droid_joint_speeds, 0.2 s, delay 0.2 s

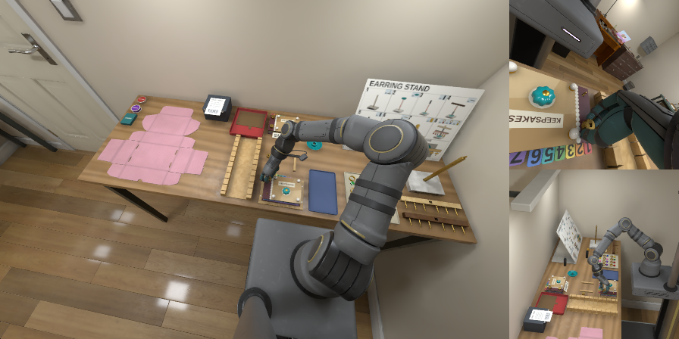R joints 24 53 50 104 -8 59 -117, 358 168 42, 0 0 -100, -79 62 0, 15, tips 12 24 104, 18 52 105, 3 51 105. Torso joints 553. Base. Head 9 60. Camera 6 170 708, 50 8 -86, 16 -99 0

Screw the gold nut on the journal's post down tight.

[-0.60, 0.19, 0.04, -0.35, -0.85, 0.87, -1.17, 0.73, 0.001, -0.008, 0.001, 0.001, 0.011, 0.001, 0.000, 0.008, 0.001, 0.000, 0.000, 0.000, 0.00, 0.00, 0.00]
